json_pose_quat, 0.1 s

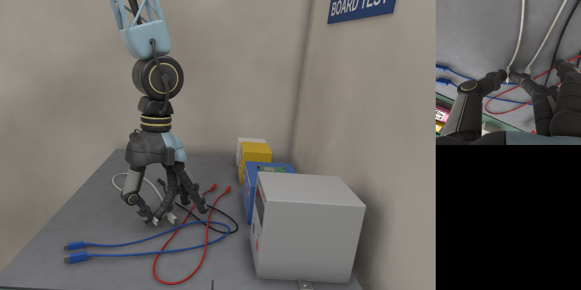R 666 -164 34, -2 -4 -100, 100 6 -3, 1, tips 0 -14 175, 30 96 175, 0 10 178, -30 104 173. Camera 413 -744 378, 55 79 -29, 83 -55 7
{"arm": {"position": [0.666, -0.164, 0.034], "rotation": [0.006, 0.686, 0.727, -0.024], "gripper": 0.001, "thumb": [0.000, -0.014, 0.175], "index": [0.030, 0.096, 0.175], "middle": [0.000, 0.010, 0.178], "ring": [-0.030, 0.104, 0.173]}}

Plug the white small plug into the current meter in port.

{"arm": {"position": [0.667, -0.164, 0.054], "gripper": 0.000, "thumb": [0.000, -0.006, 0.172], "index": [0.030, 0.095, 0.176], "middle": [0.000, -0.003, 0.172], "ring": [-0.030, 0.103, 0.173]}}
